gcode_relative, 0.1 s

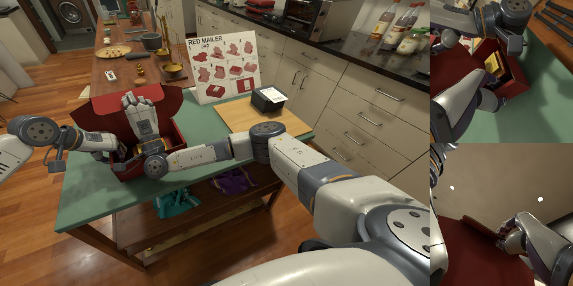R 652 16 996, 99 5 10, -10 -1 99, 0, tips 16 39 124, 24 52 125, 8 53 125, -10 43 56, -22 41 51. L 588 129 826, 15 6 -99, -17 99 4, 5, tips 14 -39 123, 23 -58 125, 6 -60 125, -10 -43 56, -22 -42 51. Base. Camera 121 -33 1288, 63 -28 -72, -40 -91 0

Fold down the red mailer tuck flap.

T1 G91 G1 X-7.0 Y-0.4 Z10.3 A-0.1 B2.4 C-0.1 S0.0
T1 M100 (thumb) -1.5 -7.4 2.3
T1 M100 (index) 0.9 3.8 0.9
T1 M100 (middle) 0.5 5.8 1.9
T2 G91 G1 X-0.1 Y-0.1 Z1.3 A0.0 B0.0 C0.0 S5.2
T2 M100 (thumb) -1.0 4.2 1.1
T2 M100 (index) -0.1 -2.0 0.1
T2 M100 (middle) 0.1 -3.1 1.0
